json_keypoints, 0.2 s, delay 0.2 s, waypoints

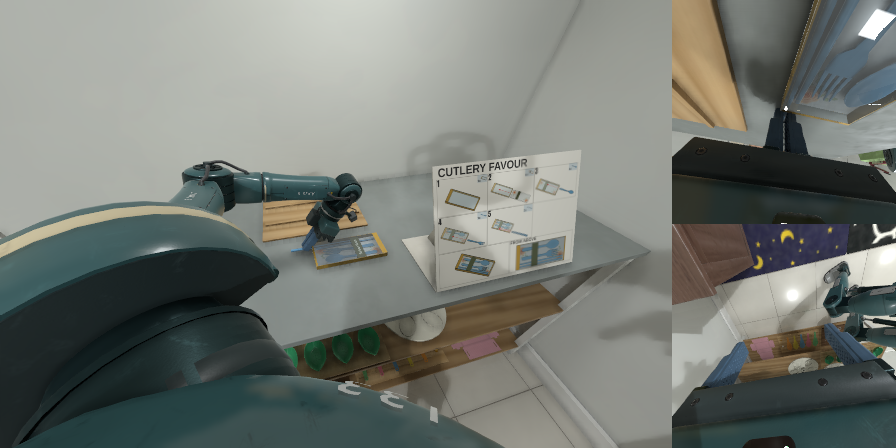R 286 -481 166, 8 15 -98, -87 49 1, 107. L 354 445 20, -48 29 -83, -51 -86 -1, 4. Base. Head 45 40. Camera 89 60 485, 54 54 -64, 71 -71 0
{"right": {"points": [276.1, -499.2, 284.0, 341.4, -511.6, 165.4, 230.1, -449.5, 166.2]}, "left": {"points": [411.3, 410.3, 119.1, 347.5, 434.4, 19.6, 359.9, 455.4, 19.8]}, "base": [0.0, 0.0, 0.000], "head": [0.786, 0.698]}

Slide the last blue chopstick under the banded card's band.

{"right": {"points": [276.3, -499.0, 283.9, 341.1, -511.8, 165.2, 229.8, -449.8, 166.1]}, "left": {"points": [410.8, 410.7, 119.4, 344.1, 428.9, 19.6, 363.0, 461.0, 19.7]}, "base": [-0.1, 0.0, 0.000]}
